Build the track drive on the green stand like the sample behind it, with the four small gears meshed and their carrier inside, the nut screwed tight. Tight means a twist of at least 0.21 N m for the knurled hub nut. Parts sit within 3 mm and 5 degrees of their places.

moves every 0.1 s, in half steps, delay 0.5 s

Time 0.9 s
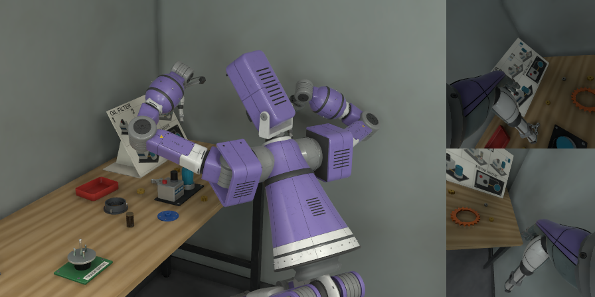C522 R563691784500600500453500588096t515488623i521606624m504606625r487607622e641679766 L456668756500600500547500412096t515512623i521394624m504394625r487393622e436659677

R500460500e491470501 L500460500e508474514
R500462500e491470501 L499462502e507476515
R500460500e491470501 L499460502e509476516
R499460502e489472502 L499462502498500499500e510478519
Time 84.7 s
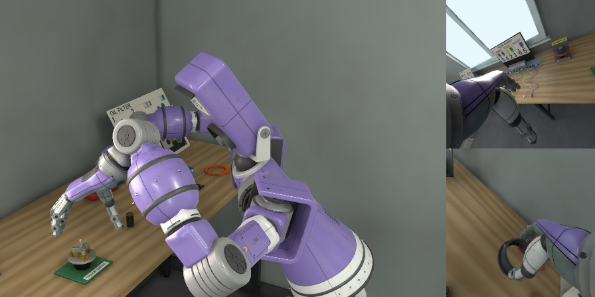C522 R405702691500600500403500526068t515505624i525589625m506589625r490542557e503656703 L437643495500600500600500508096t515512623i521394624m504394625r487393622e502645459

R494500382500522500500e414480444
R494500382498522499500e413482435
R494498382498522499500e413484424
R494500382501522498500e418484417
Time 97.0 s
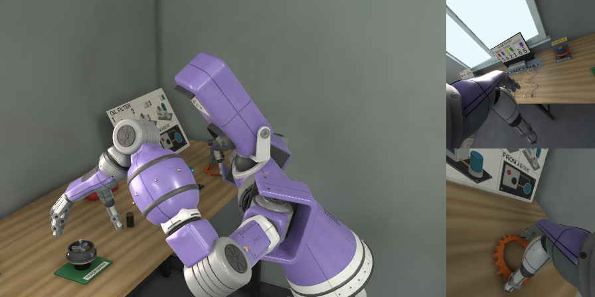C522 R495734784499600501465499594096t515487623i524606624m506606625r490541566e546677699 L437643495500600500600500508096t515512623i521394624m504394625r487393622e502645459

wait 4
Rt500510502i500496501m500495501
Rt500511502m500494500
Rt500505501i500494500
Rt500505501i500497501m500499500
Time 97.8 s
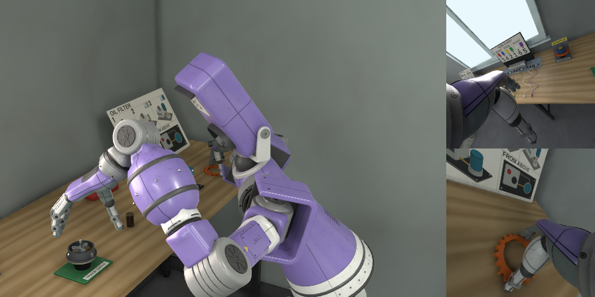C522 R495735784499600501465498594096t515487623i524606624m506606625r490541566e546678699 L437643494500600500600500508096t515512623i521394624m504394625r487393622e502645459

Rt500512502i499494502m500496501r500500498
Rt501520503i499491503m500493502r500500497
R502496501t501522503i499489503m500491502
R502478501i500488502m500490501r500500497
R500454500500498500500i500488503r500500497
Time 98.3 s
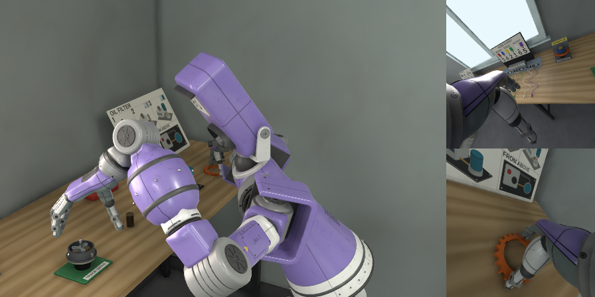C522 R495735784499600501465498594096t515491623i524603624m507604624r490541566e546678699 L437643495500600500600500508096t515512623i521394624m504394625r487393622e502645459

R498422499
R499402497500496500500m499492501r500501497
R496392494500496500500e507470505
R488394481500496500500e507476503
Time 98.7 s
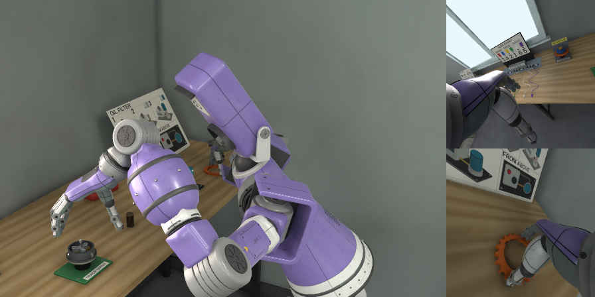C522 R496735784499600501465499594094t515495624i523603625m507604626r490541563e546678699 L437643495500600500600500508096t515512623i521394624m504394625r487393622e502645459

R477410455500494500500r500501497
R466434431501494498500
R456462413499494497500
R449486404498494499500
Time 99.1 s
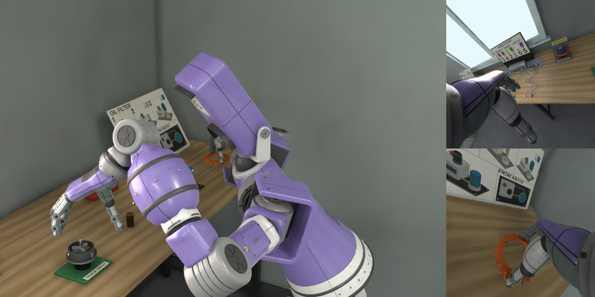C522 R495718784499600501463499593094t515494624i524603625m507603625r490541559e548673700 L437643495500600500600500508096t515512623i521394624m504394625r487393622e502645459

R449498399497494501500e519510490
R449502399497494501500e511510494
R447502398e503508497
R447502396498496499500e497500501
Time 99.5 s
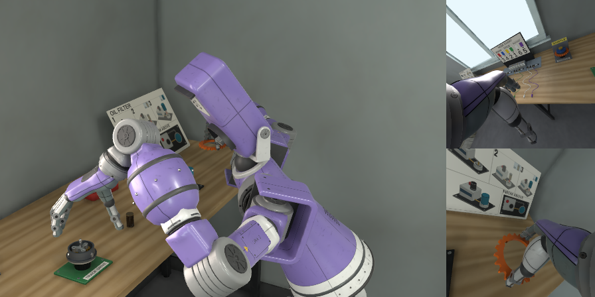C522 R490701773500600502460498592094t515494624i524603625m507603626r490542556e552669699 L437643495500600500600500508096t515512623i521394624m504394625r487393622e502645459

R447500396498494499500e490502505
R449502399498494499500
R446500396498494499500
R447500396498494499500
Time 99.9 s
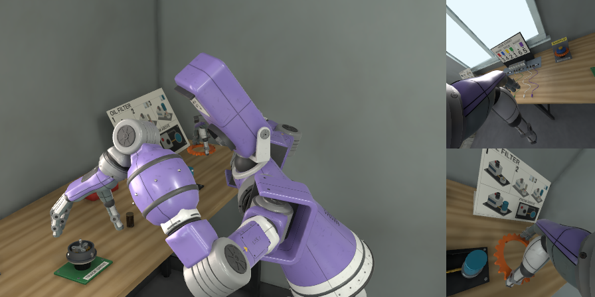C522 R480700753499600502456498590094t515494624i524603625m507603626r490542556e556670697 L437643495500600500600500508096t515512623i521394624m504394625r487393622e502645459

R449500399497494501500e459492517
R449500399497494501500e446492518
R449500399500494500500e439490520
R447500398500494500500
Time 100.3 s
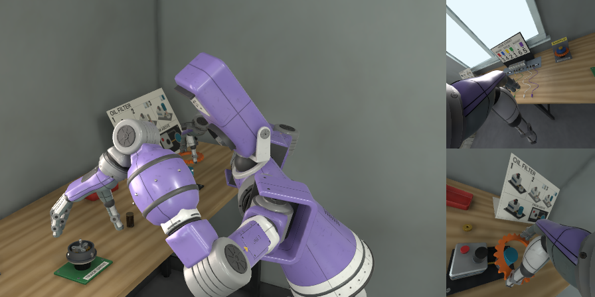C522 R469701732500600502453498588094t515494624i524603625m507603626r490542556e554670698 L437643495500600500600500508096t515512623i521394624m504394625r487393622e502645459

R449500399498494499500
R450500402498494499500
R449500399500494500500
R450500402500494500500
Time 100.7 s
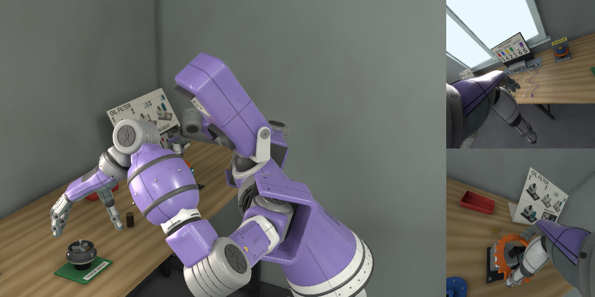C522 R458700711499600501450499586094t515494624i524603625m507603626r490542556e546668701 L437643495500600500600500508096t515512623i521394624m504394625r487393622e502645459

R449500399498494499500
R449500399498494499500
R447498396500494500500
R449498399500494500500
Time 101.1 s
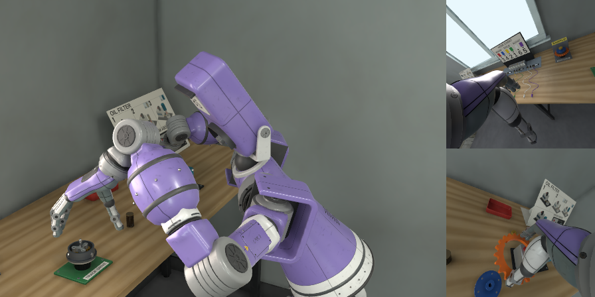C522 R447701691499600501446498584094t515494624i524603625m507603626r490542556e530662705 L437643495500600500600500508096t515512623i521394624m504394625r487393622e503645459

R450498402t500520502i501488503m498491501r500501500e390472452 Le500502500
R450500402498494499500e395470443
R450498400
R449498397499494502500
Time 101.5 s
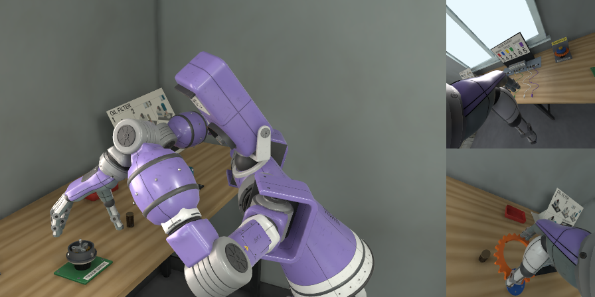C522 R436701670499600501443499582094t515494624i524603625m507603626r490542556e507656704 L437643495500600500600500508096t515512623i521394624m504394625r487393622e503645459

R450500400499494502500
R449500399500494500500
R450498402498494499500e432478414
R449498399499494502500e439468408
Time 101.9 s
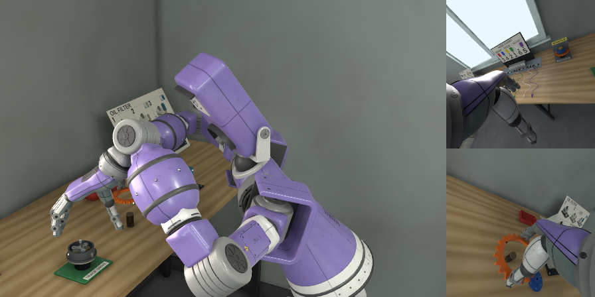C522 R426701649500600501440499580093t515494624i524602625m506603626r490543556e483650694 L437643495500600500600500508096t515512623i521394624m504394625r487393622e503645459

R449498397499494502500e445472402
R450502400499494502500
R452510407500494500500
R460520420
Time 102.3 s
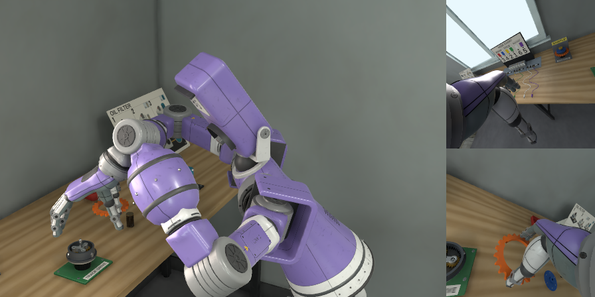C522 R415701629500600501437499578093t514494624i524602625m506603626r490543556e464648679 L437643495500600500600500508096t515512623i521394624m504394625r487393622e503645459

R475536452499496502500
R490540481
R497526497
R500508500
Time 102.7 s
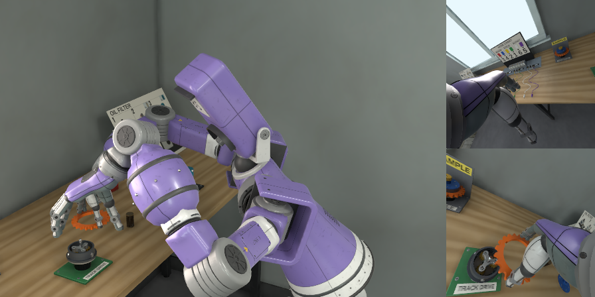C522 R404701608499600501434499575093t514494624i524602625m506603626r490543556e453643659 L437643494500600500600500508096t515512623i521394624m504394625r487393622e502645459

hold
hold
R502506501499500504500
R504514500497500507500
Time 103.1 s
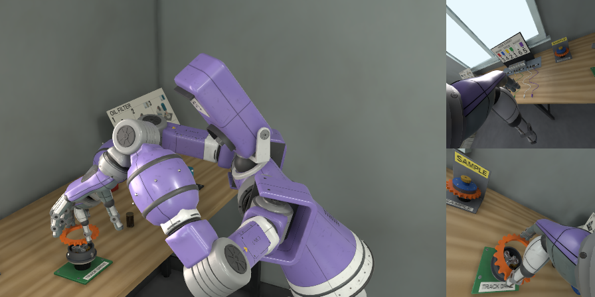C522 R400708599499600501433499574093t514494624i524602625m506603626r490543556e448648648 L437643495500600500600500508096t515512623i521394624m504394625r487393622e502645459

R504532500497502507500e499512502
R503544499e497516492
R500540500
R500528500
R500522500
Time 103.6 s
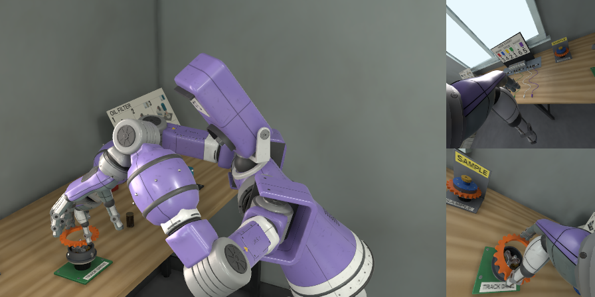C522 R400708599498600501432498574093t514494624i524602625m506603626r490543556e448648648 L437643495500600500600500508096t515512623i521394624m504394625r487393622e502645459

R500522500
R500522500
R500520500
R500514500
